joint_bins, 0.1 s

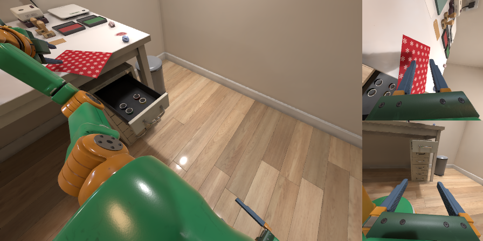R joints -23 31 -2 76 120 -83 57, 206 -101 482, 17 97 -14, 98 -18 -4, 80. L joints 33 63 76 85 9 -103 -122, 178 668 794, 46 69 -56, 34 45 83, 36. Torso joints 470. Camera 106 46 1028, 44 35 -82, 62 -78 0

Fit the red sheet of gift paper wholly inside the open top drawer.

128 128 128 128 128 128 128 255 125 114 121 146 117 136 142 115 128
